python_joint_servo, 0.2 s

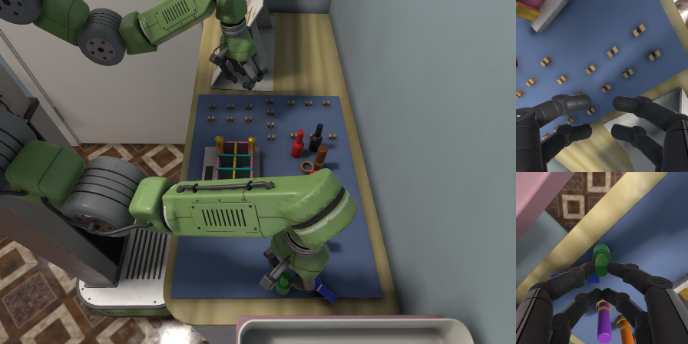R joints 10 12 41 59 58 -145 -91, 561 -286 982, 0 0 -100, -75 67 0, 12, tips 18 -14 146, 18 14 147, -18 6 147, -18 -7 147. L joints 3 -26 64 80 125 143 81, 463 215 999, 14 0 -99, -76 64 -11, 21, tips 18 18 130, 18 -19 131, -18 -19 131, -18 19 131. Torso joints 809. Base. Camera 480 -461 1570, 2 55 -83, 100 -1 2
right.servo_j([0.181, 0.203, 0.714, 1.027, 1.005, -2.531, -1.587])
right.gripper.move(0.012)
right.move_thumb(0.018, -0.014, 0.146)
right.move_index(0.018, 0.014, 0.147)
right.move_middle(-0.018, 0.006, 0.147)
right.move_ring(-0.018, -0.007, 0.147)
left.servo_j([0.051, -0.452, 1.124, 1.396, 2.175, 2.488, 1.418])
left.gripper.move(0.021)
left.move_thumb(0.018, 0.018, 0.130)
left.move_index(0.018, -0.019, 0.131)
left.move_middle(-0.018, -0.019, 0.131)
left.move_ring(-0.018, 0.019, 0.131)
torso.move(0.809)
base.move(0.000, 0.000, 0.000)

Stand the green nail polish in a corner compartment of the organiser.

right.gripper.move(0.000)
right.move_thumb(0.018, -0.003, 0.141)
right.move_index(0.018, -0.003, 0.139)
right.move_middle(-0.018, -0.008, 0.138)
right.move_ring(-0.018, 0.008, 0.138)
left.move_index(0.018, -0.020, 0.131)
left.move_middle(-0.018, -0.018, 0.131)
